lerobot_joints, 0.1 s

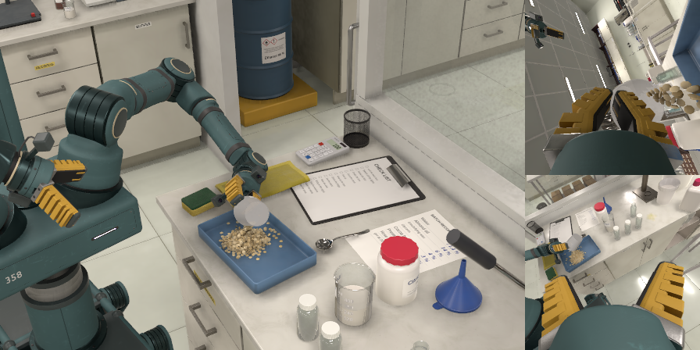R joints -24 -5 -6 138 52 21 92, 402 -22 392, 41 69 -60, 84 -54 -4, 87. L joints 125 85 69 121 8 51 -82, 327 364 143, 70 -68 21, 59 38 -71, 1. Torso joints 99. Camera 1406 -386 1127, -65 49 -57, 63 78 -4
{"right_j1.pos": -23.9, "right_j2.pos": -5.3, "right_j3.pos": -5.7, "right_j4.pos": 138.4, "right_j5.pos": 51.9, "right_j6.pos": 20.9, "right_j7.pos": 92.3, "right_grip.pos": 100, "left_j1.pos": 125.1, "left_j2.pos": 84.7, "left_j3.pos": 69.2, "left_j4.pos": 121.4, "left_j5.pos": 8.3, "left_j6.pos": 51.2, "left_j7.pos": -82.3, "left_grip.pos": 2, "t1.pos": 98.8}

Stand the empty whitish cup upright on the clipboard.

{"right_j1.pos": -23.9, "right_j2.pos": -5.4, "right_j3.pos": -5.7, "right_j4.pos": 138.4, "right_j5.pos": 51.9, "right_j6.pos": 20.9, "right_j7.pos": 92.3, "right_grip.pos": 100, "left_j1.pos": 124.8, "left_j2.pos": 85.8, "left_j3.pos": 70.6, "left_j4.pos": 120.1, "left_j5.pos": 7.5, "left_j6.pos": 55.5, "left_j7.pos": -83.9, "left_grip.pos": 0, "t1.pos": 98.8}
